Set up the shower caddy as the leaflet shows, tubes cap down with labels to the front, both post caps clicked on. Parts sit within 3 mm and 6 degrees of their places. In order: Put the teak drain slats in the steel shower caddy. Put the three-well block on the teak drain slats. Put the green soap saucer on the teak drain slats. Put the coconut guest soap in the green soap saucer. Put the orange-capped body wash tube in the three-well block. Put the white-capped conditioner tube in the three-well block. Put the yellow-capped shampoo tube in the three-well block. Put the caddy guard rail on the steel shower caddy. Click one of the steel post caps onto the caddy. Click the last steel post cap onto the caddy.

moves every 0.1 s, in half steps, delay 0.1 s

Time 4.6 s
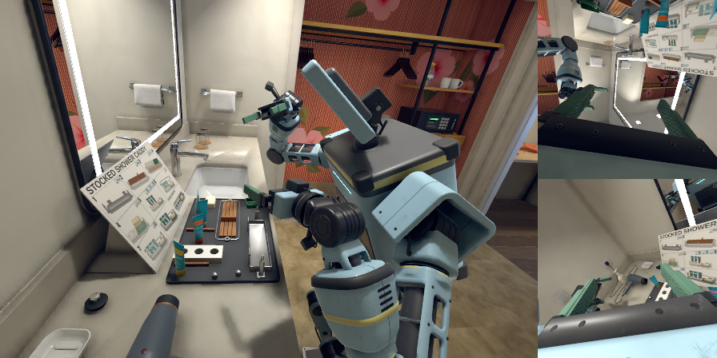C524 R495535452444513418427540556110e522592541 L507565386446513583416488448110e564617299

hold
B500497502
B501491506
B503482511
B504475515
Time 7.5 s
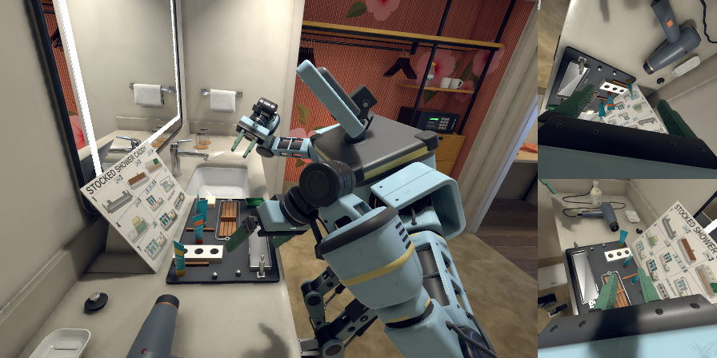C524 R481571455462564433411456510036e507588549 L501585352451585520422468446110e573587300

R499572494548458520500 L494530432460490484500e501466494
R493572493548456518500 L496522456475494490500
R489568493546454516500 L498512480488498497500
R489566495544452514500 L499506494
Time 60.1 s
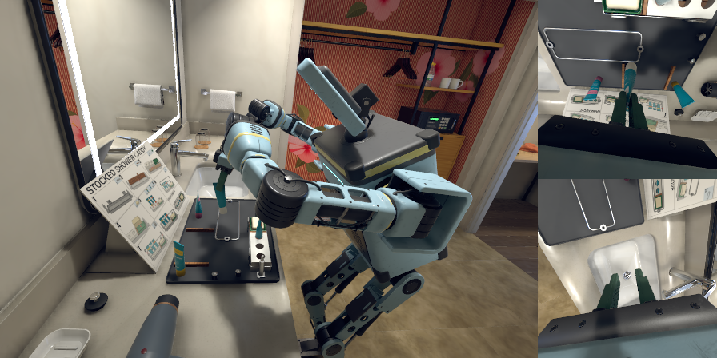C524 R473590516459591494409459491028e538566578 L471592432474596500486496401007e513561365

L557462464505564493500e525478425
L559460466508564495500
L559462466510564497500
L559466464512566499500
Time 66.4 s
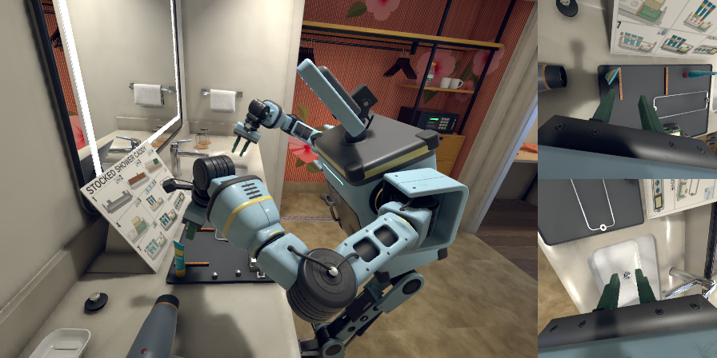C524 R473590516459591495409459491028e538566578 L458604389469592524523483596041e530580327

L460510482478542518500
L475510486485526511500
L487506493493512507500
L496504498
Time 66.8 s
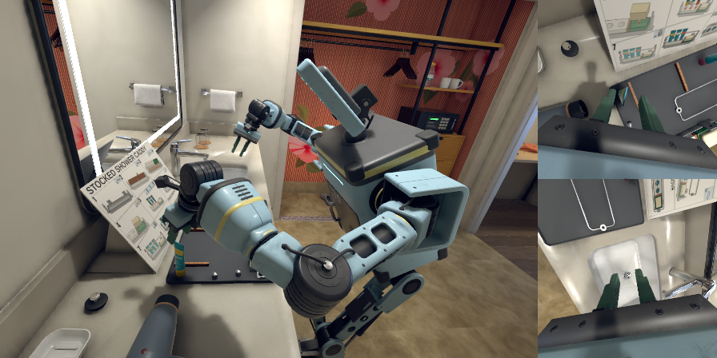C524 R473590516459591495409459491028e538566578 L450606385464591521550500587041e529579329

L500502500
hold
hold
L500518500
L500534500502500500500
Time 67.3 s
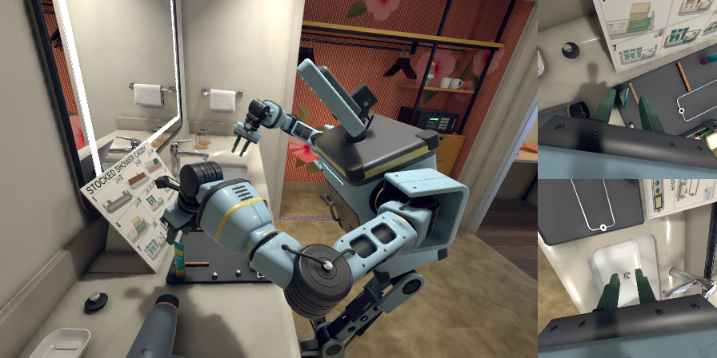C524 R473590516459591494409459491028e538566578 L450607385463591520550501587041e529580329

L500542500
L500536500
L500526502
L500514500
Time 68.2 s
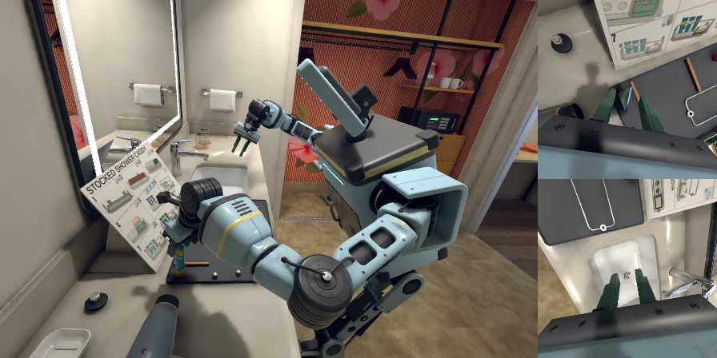C524 R473590516459591495409459491028e538566578 L450616385464591521550500587040e530585328

hold
hold
hold
hold
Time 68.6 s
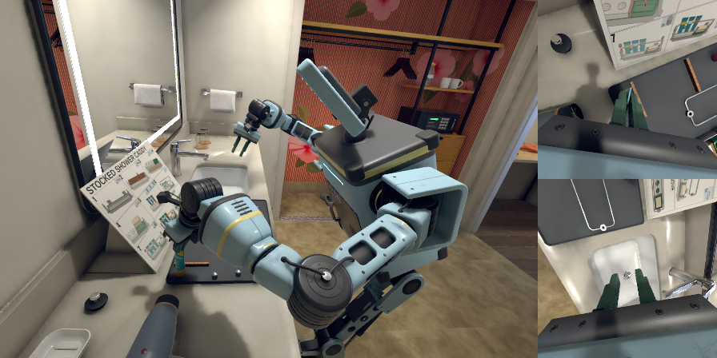C524 R473590516459591494409459491028e538566578 L450616385464591521550500587006e530585328

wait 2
L500470500
L504442500500498500500
L518428504501482494500
L533432509503464486500
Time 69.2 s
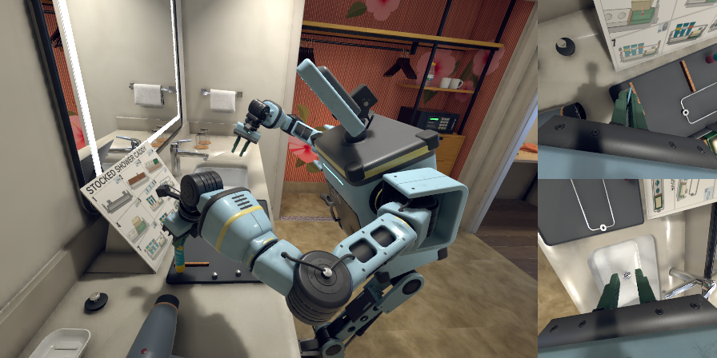C524 R473590516459591495409459491028e538566578 L450610385463591521549500587006e529582328

L545450512502452480500
L553476511502442480500
L559490512500436480500
L562494514498434482500e491478511
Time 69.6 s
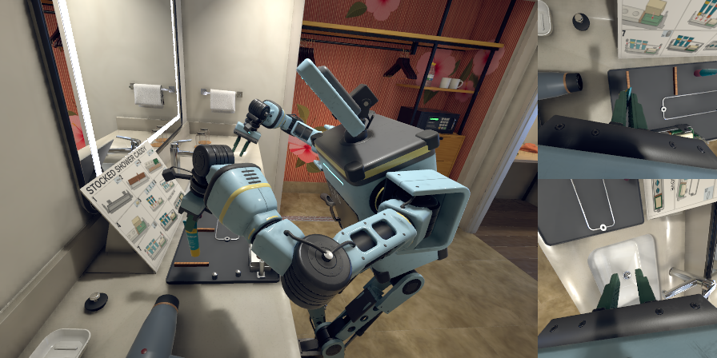C524 R473590516459591494409459491028e538566578 L460600387470595511516494599006e527575330

L560496514496434484500e495458507
L558498515497434488500e499442506
L557498513495434490500e503432506
L559500512493434493500e503430510
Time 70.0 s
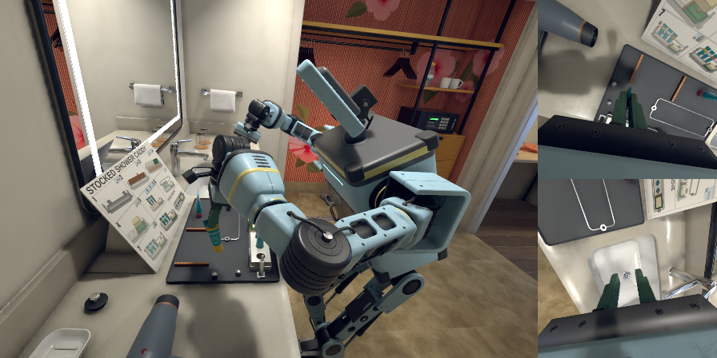C524 R473590516459591494409459491028e537566578 L473599390479598495466497594006e526567331

L560504514493434495500e502432516
Re500494502 L556500515492436497500e502434522
L555500513490436499500e501438528
L557504513488436501500e501442532
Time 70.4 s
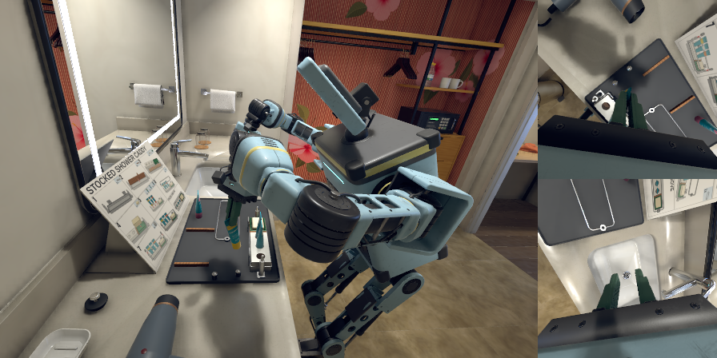C524 R473590516459591495409459491028e538566578 L487599393490597479422505562006e527549336

L557500513486436505500e501448532
L558502515484434506500e502446538
L558508515483436508500e500452540
L553510513483442510500e496470539
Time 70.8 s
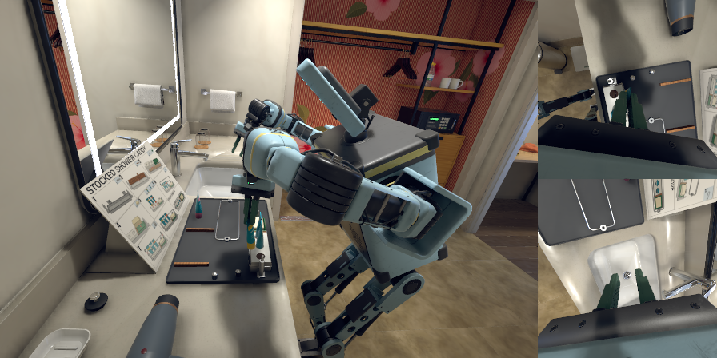C524 R473590516459591495409459491028e538566578 L500600396499594465402505517006e527537344

L537522509487460507500
L518530504492478505500
L508522501
R500500500 L502510500500498500500
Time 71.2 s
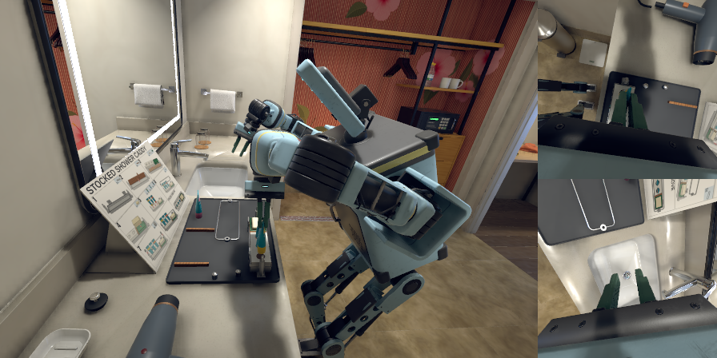C524 R473590516459591494409459491028e538566578 L507604397504591458400501491006e526536348

hold
hold
hold
L498500498500500502500
L498504498
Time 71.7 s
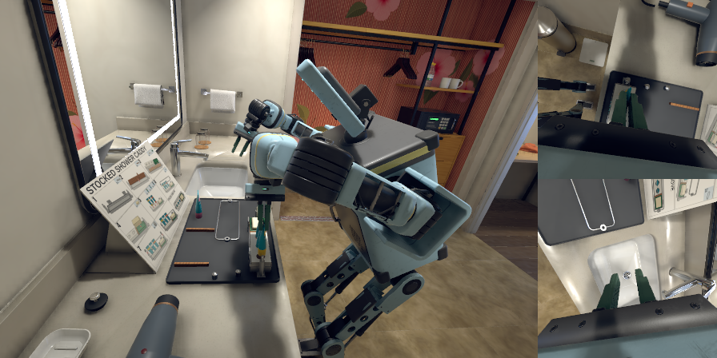C524 R473590516459591494409459491028e538566578 L507606397505591458400501490006e525537348

L500508498500500502500
L500510498500500502500
L500510500
L500512500
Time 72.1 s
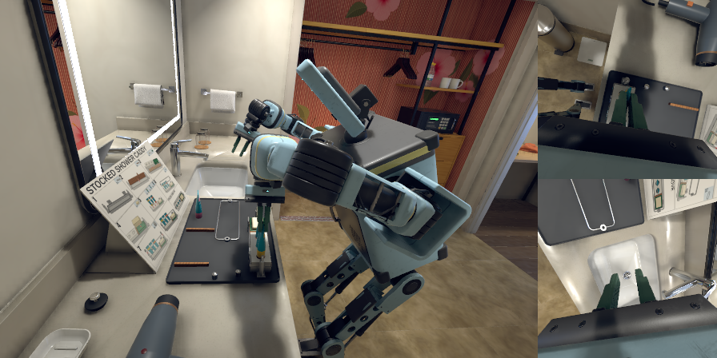C524 R473590516459591494409459491028e538566578 L507607397503591458400499490006e525538348

L500512500
L500512500
L500510500
L500510500
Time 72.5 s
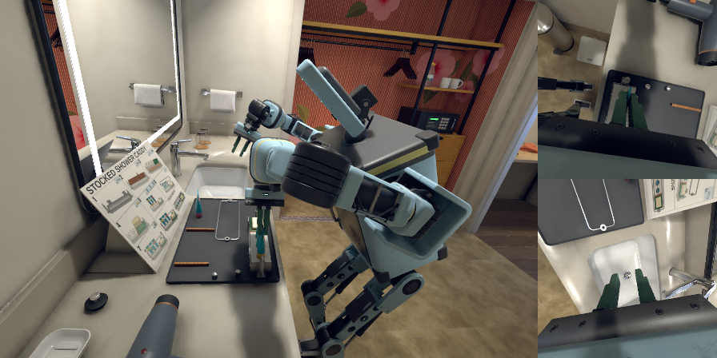C524 R473590516459591494409459491028e538566578 L507610397503591458400499490006e525539348

L500512500
L500512500
L500510500
L500510500
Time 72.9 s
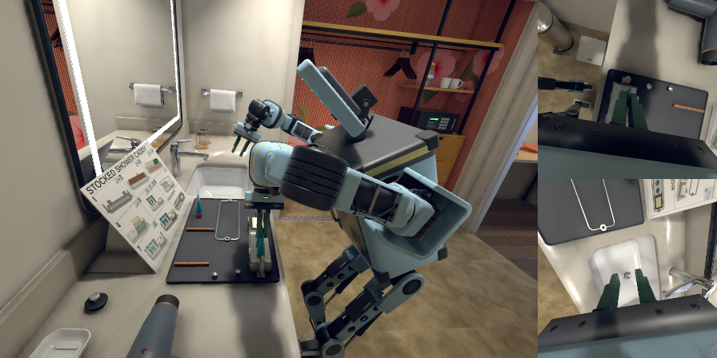C524 R473590516459591495409459491028e538566578 L507612397503591458400499490006e524541348

L500508500
L500504500
hold
hold
L500502500500500500522
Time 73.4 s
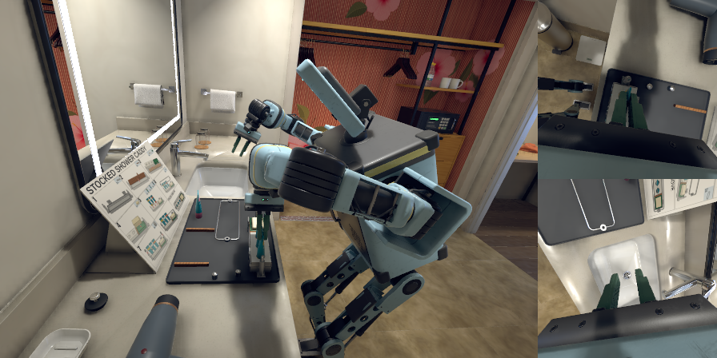C524 R473590516459591494409459491028e538566578 L507614397503591458400499490006e524541348

hold
hold
hold
hold
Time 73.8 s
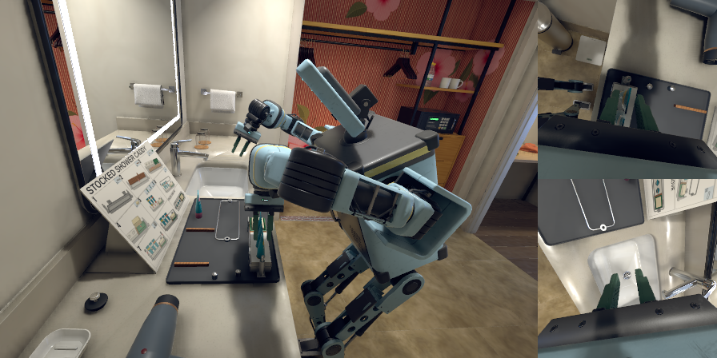C524 R473590516459591494409459491028e538566578 L507614397503591458400499490028e523541348

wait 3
R500512476495500494540 L500474500
R501526448491498489540 L499448494e519466490
R500546418486496483540 L496438462505502508500
R500564398484496477540 L495444426511502513500
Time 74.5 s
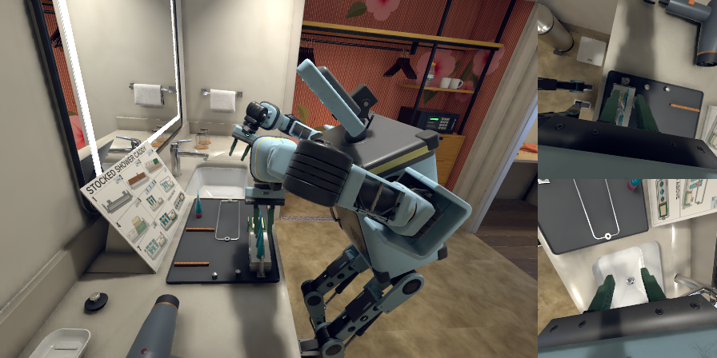C524 R473596506466593488407465492061e531567574 L507605394501591459400497491028e528536344

R501570389482496476540 L495458402513502515500
R501568389482496476532e437520450 L494468394514504517500
R502568393482496476500e441524447 L494472396514504519500
R502570393480496476500e442530439 L494476394514504519500
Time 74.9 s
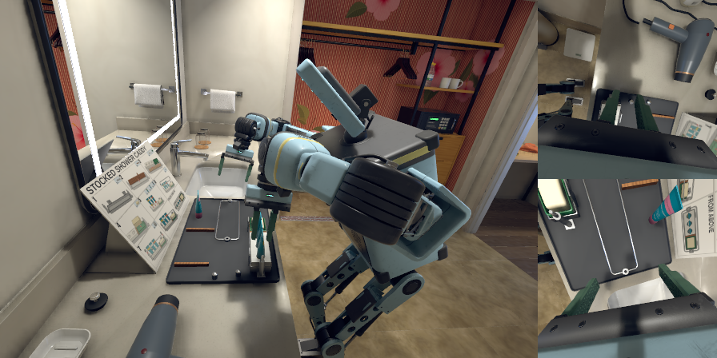C524 R473611482485596475402483493107e517571563 L505597372488595470401485492028e547538320

R502570391480496478500 L494478392514504519500
R500564398482496480500 L494480392516504517500
R501552422486496483500 L494480394514504517500
R499538450489498489500 L494478396514502519500
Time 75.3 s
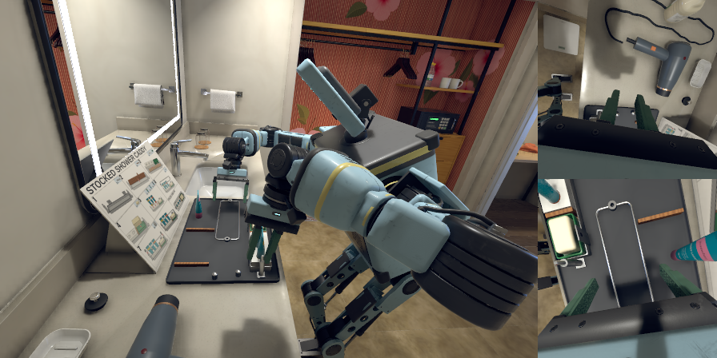C524 R473624462500593463400496491107e508578553 L504593351476595481404474493028e564546306

R500520478 L494478396514502519500
R499508494 L494480398514504517500
R498500500500500500500 L496490420509502513500
L497496446505500510500
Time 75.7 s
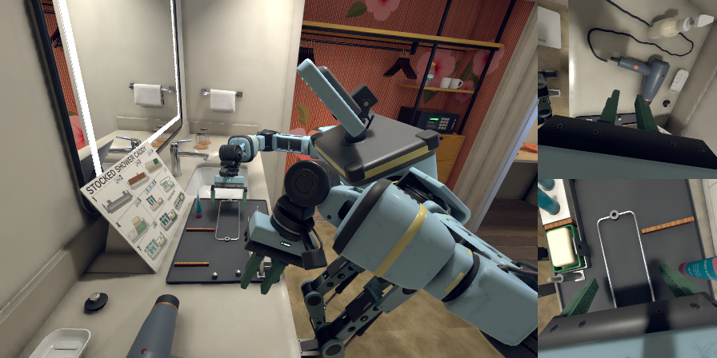C524 R473628457503592460400499491107e506582548 L502588329463593492408463492028e585559297

L498500474503500506500
R500500500
hold
hold
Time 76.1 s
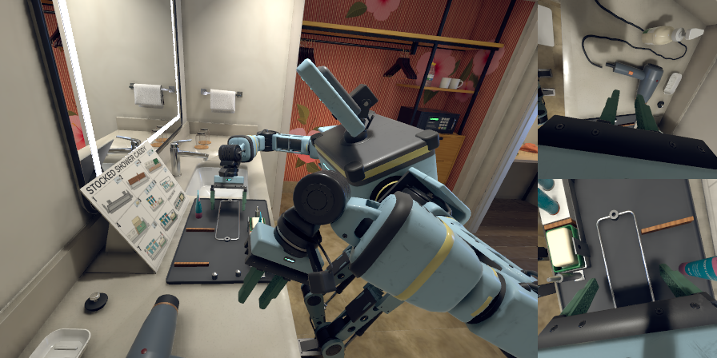C524 R473628457503592460400500491107e506582548 L502588324460591493409460491028e590562296

hold
R502516500500498500500
R506534499
R506542499
R504538500
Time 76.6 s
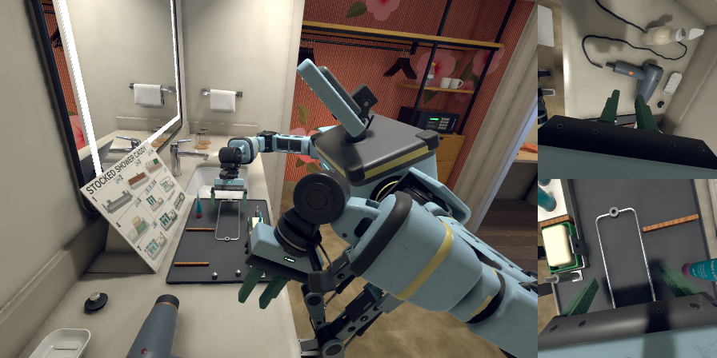C524 R474632457504592460401500490107e506584548 L502588324460592493409460491028e590562296

R500526500
R500514500
hold
hold
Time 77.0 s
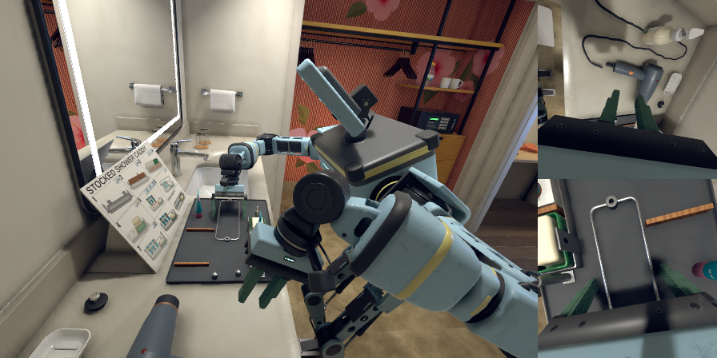C524 R474637457504592460401500490107e506586548 L502588325460592493409460491028e590562296

hold
R500500500500500500467
hold
hold
hold
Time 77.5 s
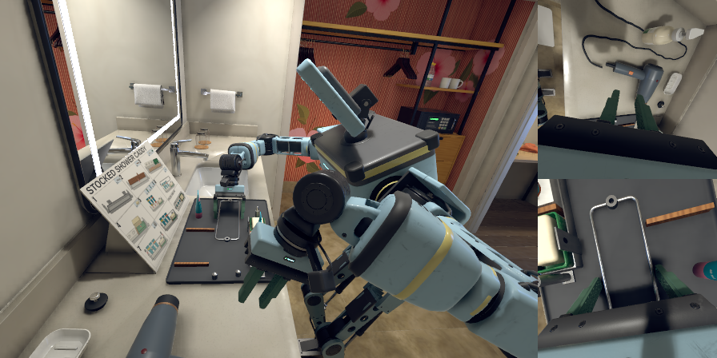C524 R474637457504592460401500490087e506586548 L502588325460592493409460491028e590562296

hold
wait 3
R500480500
R500454500e496474500
R500422500e494460501
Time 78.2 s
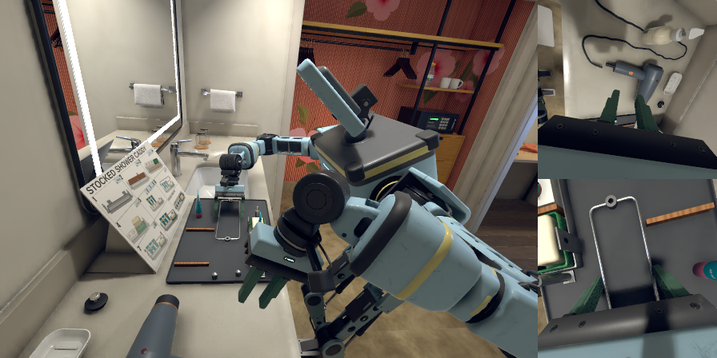C524 R474636457504592460401500490086e506586548 L502589325460592493409460491028e590562296

R500402500e494456499
R498408498e494460497
R498428498
R500462500
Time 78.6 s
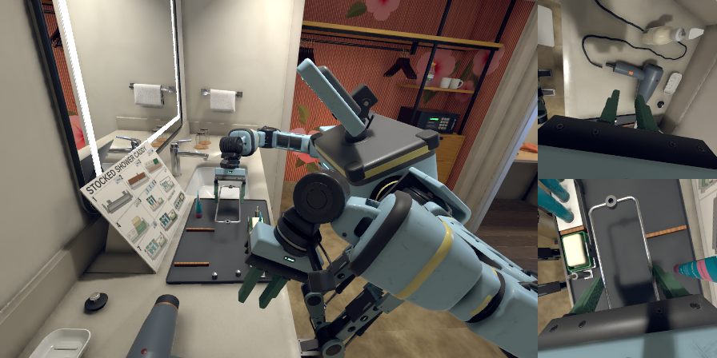C524 R474616457504592460401499490086e505575548 L502589325460592493409460491028e590562296

R500486500
hold
hold
R516484480
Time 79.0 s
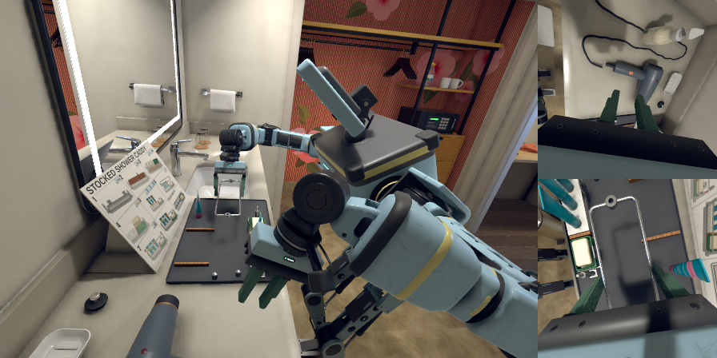C524 R474612457504592460401500490086e505575547 L502588325460592493409460491028e590562296

R534470459
R554458437
R567454421500500498500
R574454413e472464436
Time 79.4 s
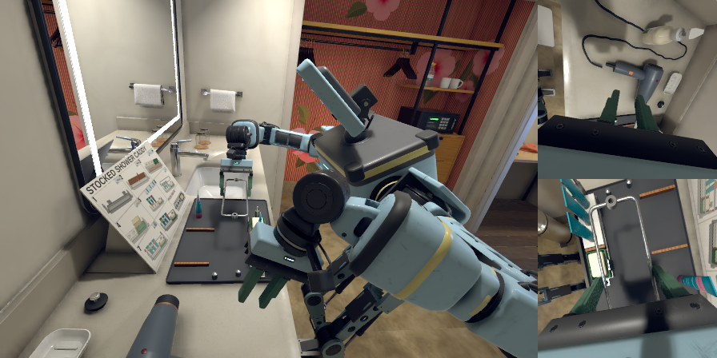C524 R483605447503592460401499490086e502572543 L502588325460592493409460491028e590562296

R576458408
R578470408
R574492413
R552544439
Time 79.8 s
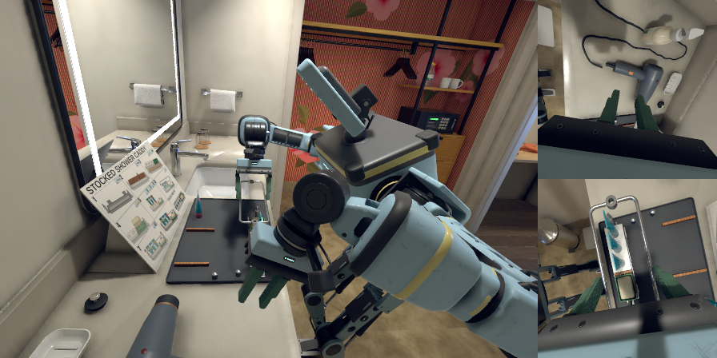C524 R501599424504592460400500490086e495564522 L502588324460592493409460491028e590562296

R527586469
R511588491
R504562500e500530504
R500532500
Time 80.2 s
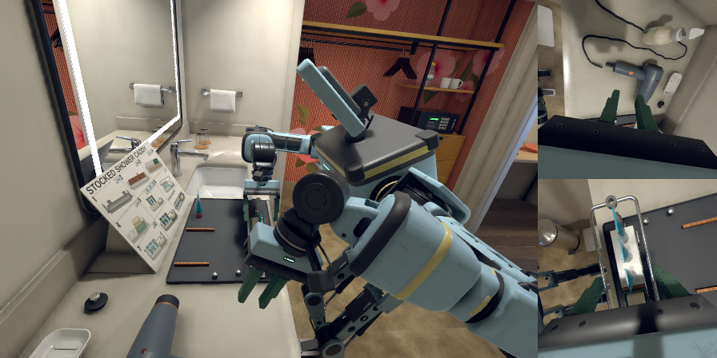C524 R505614420504592460401500490086e493571518 L502588325460592493409460491028e590562296

R500512500
hold
hold
L500500500
hold
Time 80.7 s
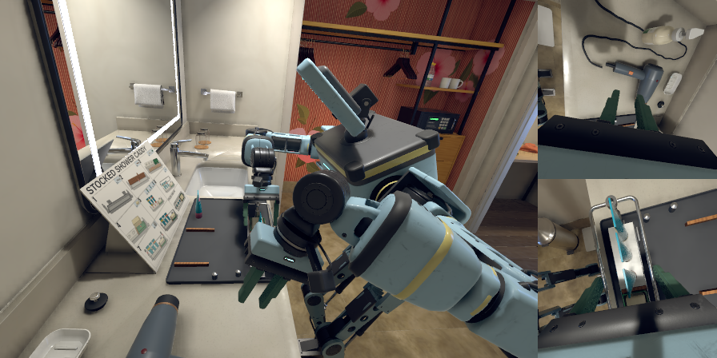C524 R505617420504592460401500490086e494573518 L502588324460592493409460491028e590562296

hold
R498500500
R498504500498500502500
R498508500
R498510502
R498512502
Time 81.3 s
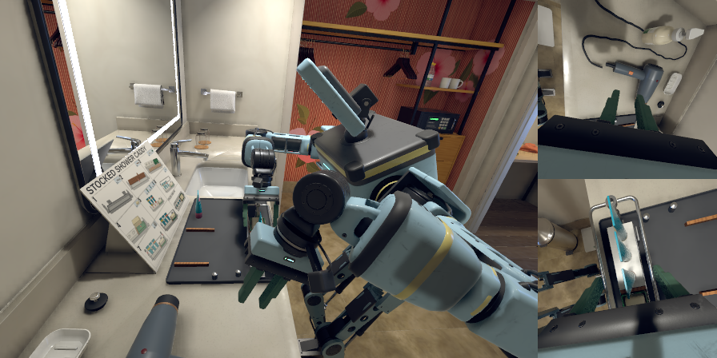C524 R504618420503591459401499490086e494574519 L502588324460592493409460491028e590562296

R500512500
R500510500
R500510500500500500500
R500512500
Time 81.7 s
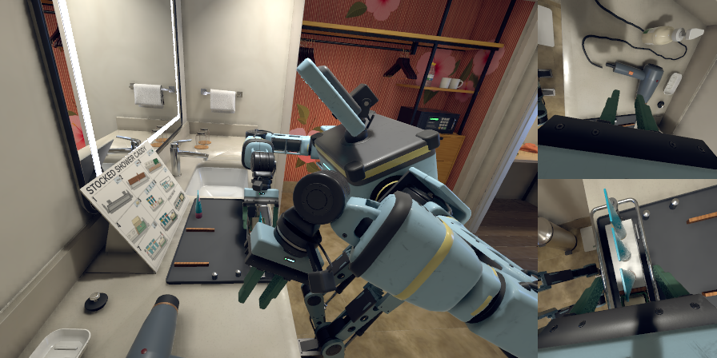C524 R504620420503591460400499490086e494575519 L502588324460592493409460491028e590562296

R500512500
R500510500
R500510502
R500508502502500500500
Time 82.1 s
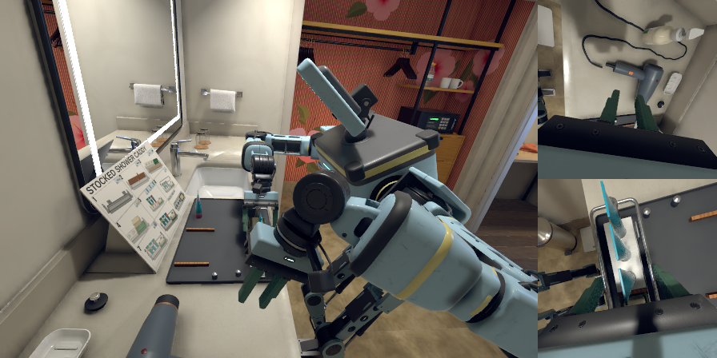C524 R504623420503591459400499490086e494577519 L502588325460592493409460491028e590562296

R500504500
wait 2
R500500500
hold
R500500500500500500500
hold
R500500500500500500513
hold
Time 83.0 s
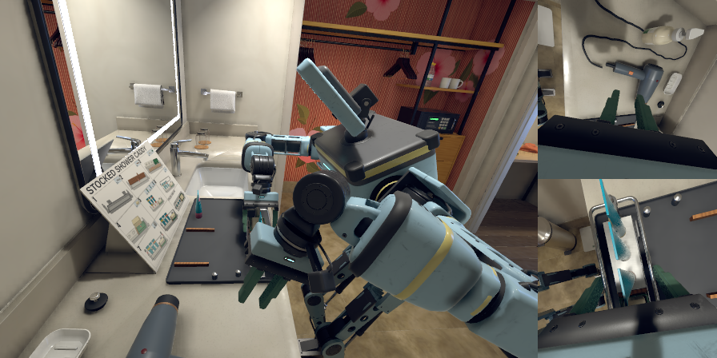C524 R504623420503591459400499490086e494577519 L502588324460592493409460491028e590562296

hold
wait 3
R500498500
R500486500
R500474500
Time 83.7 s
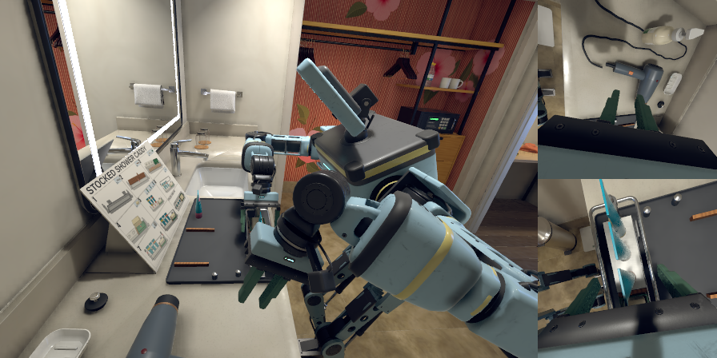C524 R504623420503591459400499490099e494577519 L502588324460592493409460491028e590562296

R500478500
hold
hold
hold
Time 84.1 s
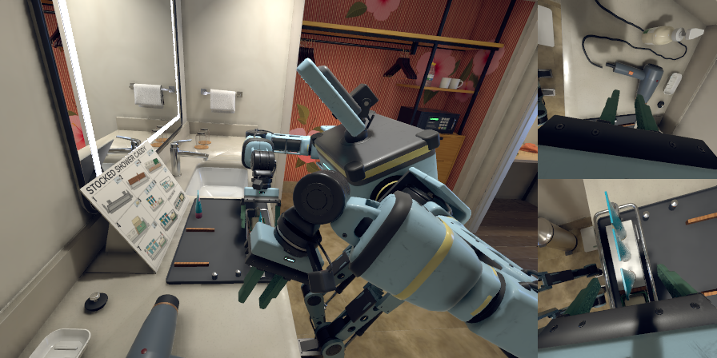C524 R504619420503591459400499490099e494575519 L502588324460592493409460491028e590562296

R500470500500500500460
R498438498500500500460
R491412487500500500460
R481408472
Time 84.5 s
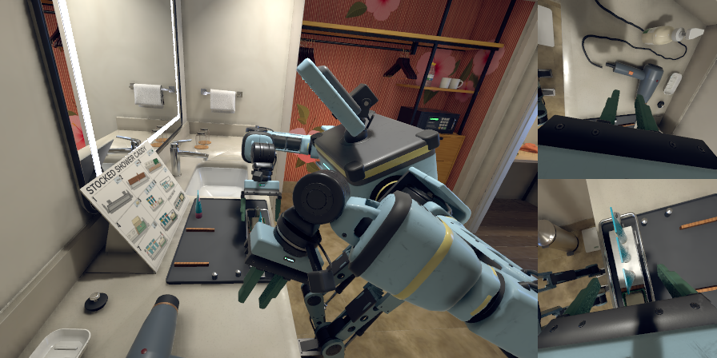C524 R503608419503591459400499490099e493569517 L502588325460592493409460491028e590562296

R456438444498500500500
R434480416496500500500
R424514403496500498460
R424532403496500500465
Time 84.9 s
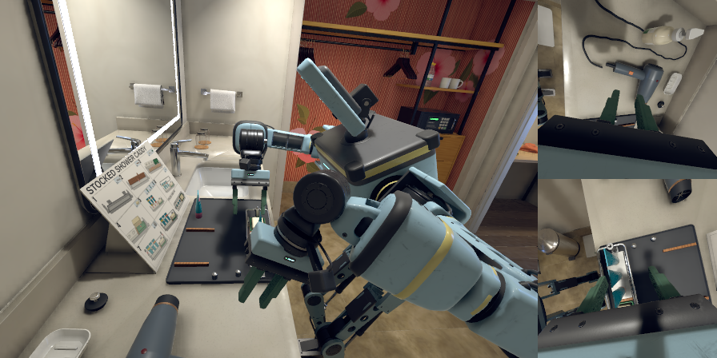C524 R493600406504591458400500490064e493565507 L502588325460592493409460491028e590562296

R427544407494502501500
R432556414494502501500
R445578433
R462596455
